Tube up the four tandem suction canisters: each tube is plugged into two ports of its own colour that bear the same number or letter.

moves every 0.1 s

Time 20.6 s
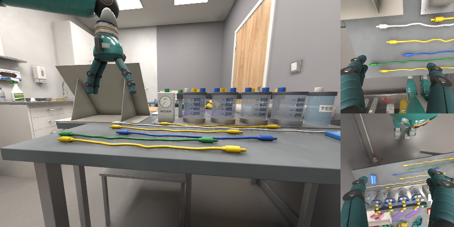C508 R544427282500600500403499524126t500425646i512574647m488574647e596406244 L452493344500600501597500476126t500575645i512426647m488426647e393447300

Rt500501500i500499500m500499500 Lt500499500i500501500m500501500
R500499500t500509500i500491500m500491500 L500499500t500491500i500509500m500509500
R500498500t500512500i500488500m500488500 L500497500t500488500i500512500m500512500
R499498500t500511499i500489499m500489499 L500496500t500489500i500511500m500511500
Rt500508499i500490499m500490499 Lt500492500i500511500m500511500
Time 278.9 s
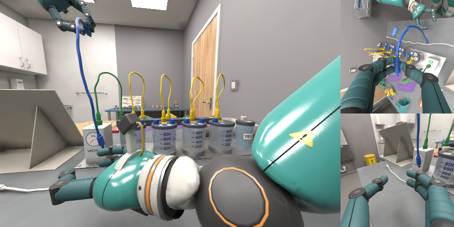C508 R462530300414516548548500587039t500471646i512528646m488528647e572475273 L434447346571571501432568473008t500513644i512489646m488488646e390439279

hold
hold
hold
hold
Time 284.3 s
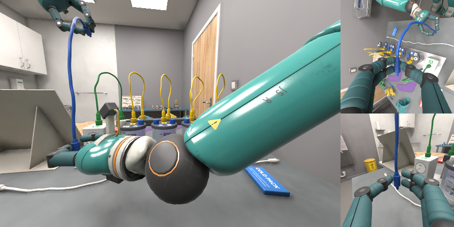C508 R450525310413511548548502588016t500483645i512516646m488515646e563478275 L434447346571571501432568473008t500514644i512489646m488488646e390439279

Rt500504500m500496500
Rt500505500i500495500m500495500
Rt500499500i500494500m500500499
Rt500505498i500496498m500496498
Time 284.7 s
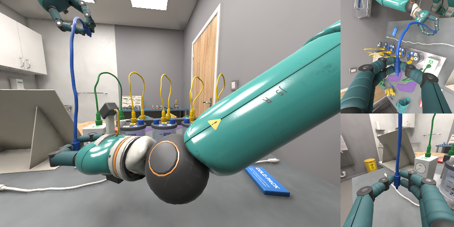C508 R450525310413511548548502588011t500485646i512512647m488513647e563478275 L434447346571571501432568473008t500514644i512489646m488488646e390439279

Rt500517492i500489495m500487495
Rt500526486i500483491m500481492
Rt500521490i500485493m500484494
Rt500520490i500485493m500484493
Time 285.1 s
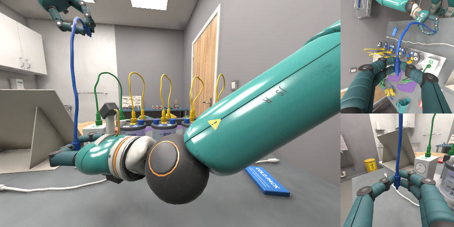C508 R450525310413511548548502588007t500487645i512511646m488512646e563478275 L434447346571571501432568473008t500514644i512489646m488488646e390439279

Rt500521490i500484493
Rt500521489m500483492
Rt500522489i500483492
Rt500522488m500482492
Rt500523488i500482492 B498504496
Rm500481491 B495511489
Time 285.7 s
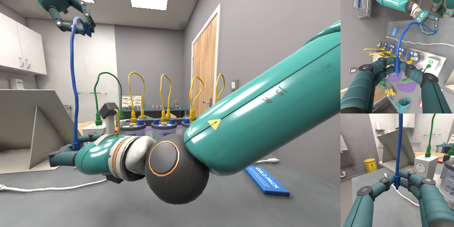C508 R450525310413510548548502588007t500487645i512511646m488512646e562478275 L434447346571571501432568473008t500514644i512489646m488488646e389439279

Rt500524487i500482491 B492519482
Ri500481491m500480491 B489525477
Rt500525487 B487530473
B486532470
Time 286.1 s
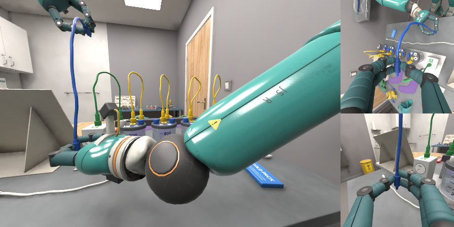C508 R450525310413511548548502588007t500487645i512511646m488512646e563478275 L434447346571571501432568473008t500514644i512489646m488488646e390439279

Rt500526486i500480490m500479490 B486531470
Rt500526485 B487529472
R501500500i500479490 B489525477
Rt500527484m500478489 B491519482
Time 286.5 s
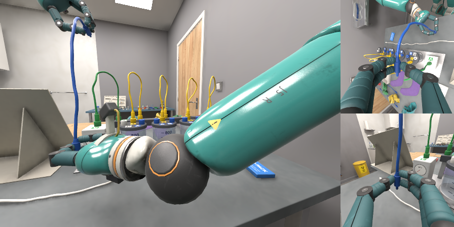C508 R450525310413511548548502588007t500487645i512511646m488512646e563478275 L434448346571571501432568473008t500514644i512489646m488488646e390439279

B494512489
hold
hold
hold
